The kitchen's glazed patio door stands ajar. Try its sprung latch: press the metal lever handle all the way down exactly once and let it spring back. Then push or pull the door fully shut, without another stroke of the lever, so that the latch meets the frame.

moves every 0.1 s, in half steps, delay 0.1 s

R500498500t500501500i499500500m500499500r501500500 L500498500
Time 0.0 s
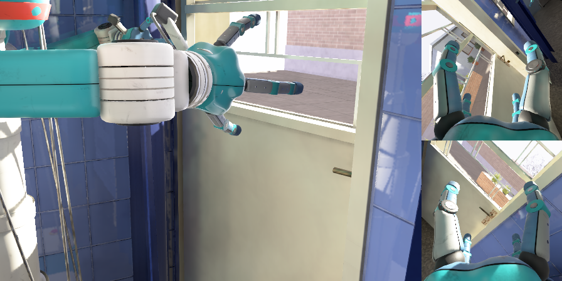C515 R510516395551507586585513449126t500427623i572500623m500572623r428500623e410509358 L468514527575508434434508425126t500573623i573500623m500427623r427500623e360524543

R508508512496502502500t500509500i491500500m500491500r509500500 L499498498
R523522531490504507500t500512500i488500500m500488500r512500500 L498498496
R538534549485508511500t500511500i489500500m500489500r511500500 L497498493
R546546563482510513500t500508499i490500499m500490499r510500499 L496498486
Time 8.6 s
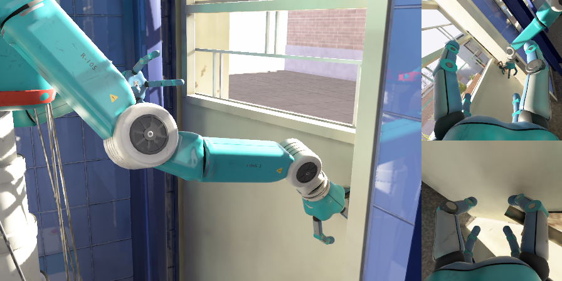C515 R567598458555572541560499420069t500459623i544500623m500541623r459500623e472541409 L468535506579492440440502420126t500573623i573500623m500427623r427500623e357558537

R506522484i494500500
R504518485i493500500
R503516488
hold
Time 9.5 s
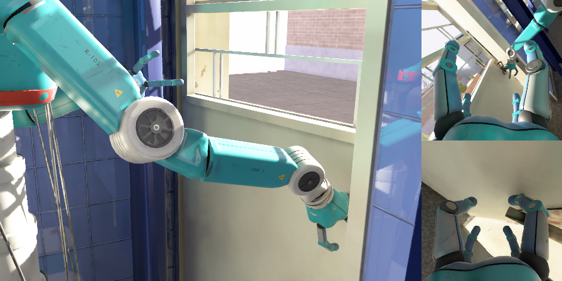C515 R569601457556572541561498420069t500459623i545500623m500541623r459500623e475539411 L468535506579492440440502420126t500573623i573500623m500427623r427500623e357558537

R488496499t500508499i486500499m500487498r513500498
R485480507t500517494i467500492m500473490r527500490
R483470510t500525487i452500479m500463478r537500478
R484466507t500524487i457500478m500467478r533500478
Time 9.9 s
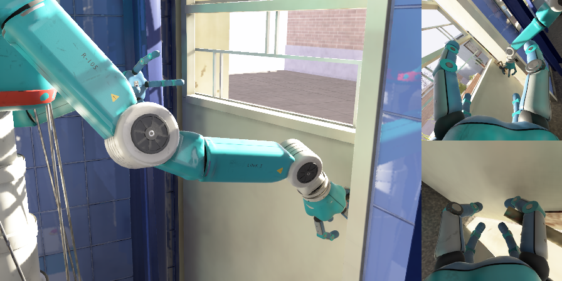C515 R567597459556572541560499420032t500474620i530500620m500520619r480500619e473541410 L468535506579492440440502420126t500573623i573500623m500427623r427500623e357558537

R486466504t500515493i472500486m500481490r519500490
R489460500t500482510i523500513m500524513r476500513e494504483
R496456500t500481511i531500516m500523513r477500513
R503456503t500482509i535500513m500522510
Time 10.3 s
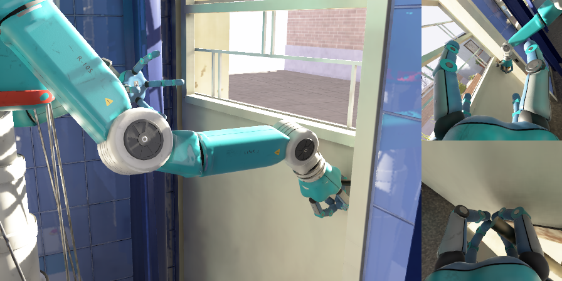C515 R565588460555573541560499420017t500482618i515500618m500513617r487500617e471542407 L468535506579492440440502420126t500573623i573500623m500427623r427500623e357558537

R509456505i524500505r489500503
R512454508t500497501i521500502
R507466506r498500500
R500482500
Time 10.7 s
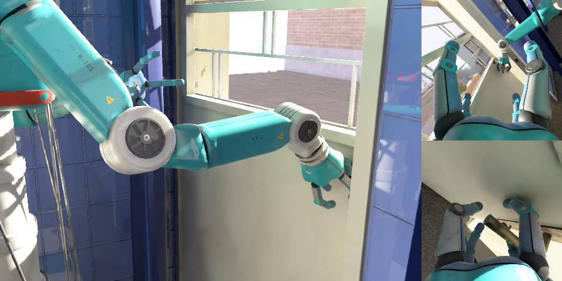C515 R565581461554573541560500420045t500470623i539500626m500529623r471500623e472542406 L468535506579492440440502420126t500573623i573500623m500427623r427500623e357558537

R493492494i497500499
R485496491i487500498
R479496488i485500498
R476496485i490500498
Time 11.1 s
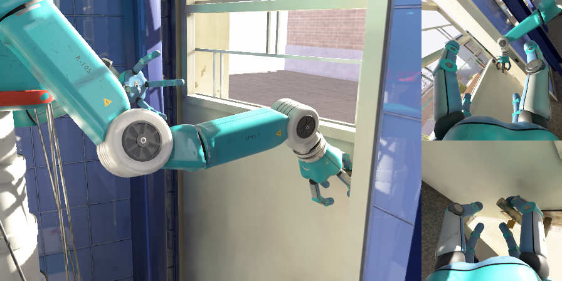C515 R564579460555573541560500420046t500470623i540500625m500529623r470500623e471542405 L468535506579492440440502420126t500573623i573500623m500427623r427500623e357558537

R467498480i487500497
R461498478i485500497
R462498480i485500496
R465500481i488500497
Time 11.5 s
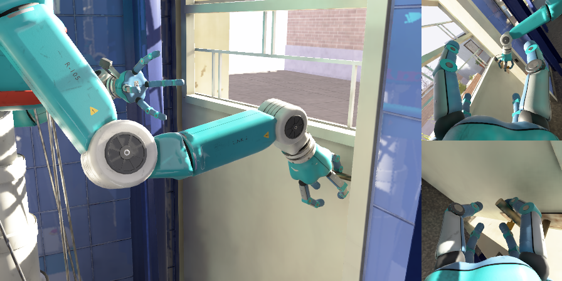C515 R557579457554573541560500420046t500470623i533500624m500529623r470500623e466546401 L468535506579492440440502420126t500573623i573500623m500427623r427500623e357558537

R466498483i492500498
R467496484i500500501
R467496486i504500502
R467498486i505500502
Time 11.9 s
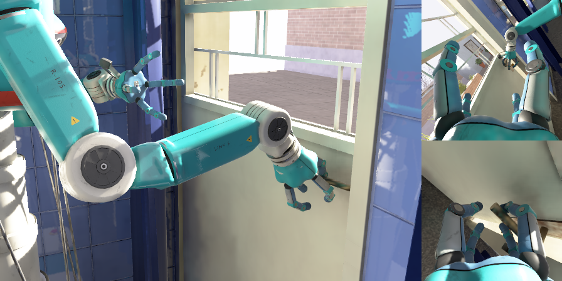C515 R550579453554573541560500420046t500470623i525500622m500529623r470500623e459549396 L468535506579492440440502420126t500573623i573500623m500427623r427500623e357558537

R467498484i504500501
R467498486
R468498488e475506478
R471498489
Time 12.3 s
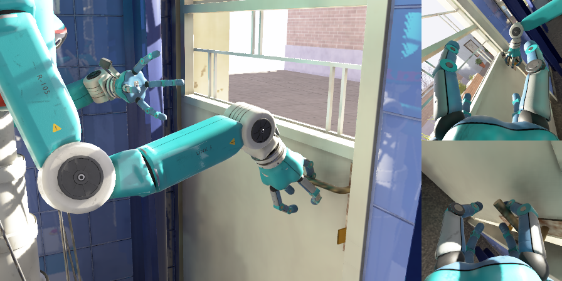C515 R543579450554573541560500420046t500470623i530500623m500529623r470500623e452551392 L468535506579492440440502420126t500573623i573500623m500427623r427500623e357558537

R471498489
R474496490
R477496493i497500499
R481498493
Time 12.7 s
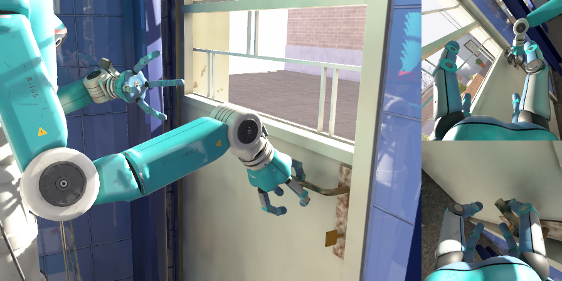C515 R537579448554573541560500420046t500470623i531500624m500529623r470500623e448552389 L468535506579492440440502420126t500573623i573500623m500427623r427500623e357558537

R484498494
R485498496
R487498495i501500500
R488498497
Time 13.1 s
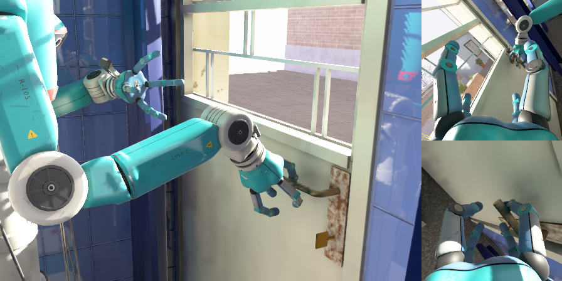C515 R534580447554573541560500420046t500470623i529500623m500529623r470500623e444553387 L468535506579492440440502420126t500573623i573500623m500427623r427500623e357558537

R489496496
R489496496
R489498496
Ri499500500
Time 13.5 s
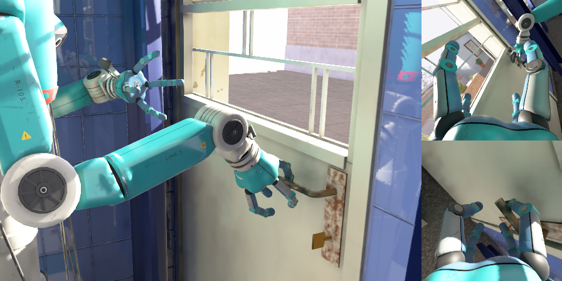C515 R532579446554573541560500420046t500470623i532500623m500529623r470500623e442553386 L468535506579492440440502420126t500573623i573500623m500427623r427500623e357558537

Ri497500500
Ri495500499
Ri494500499
Rt500496500i498500499m500505500r496500500
R503496501t500487500i507500499m500513500r487500500
R507494501t500480500i518500499m500521500r480500500
R506490499t500475500i529500498m500526500r474500500
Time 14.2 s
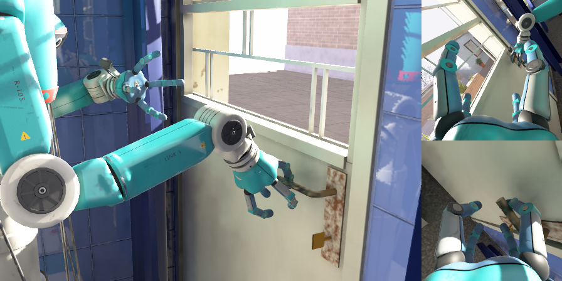C515 R531580446554574541560500420055t500466623i534500624m500534624r466500623e442553386 L468535506579492440440502420126t500573623i573500623m500427623r427500623e357558537

R501488497t500473500i529500500m500528500r472500500
R496484495t500476499i525500499m500525499r475500499
R490478492t500485499i514500500r484500499
R483470486m500507499
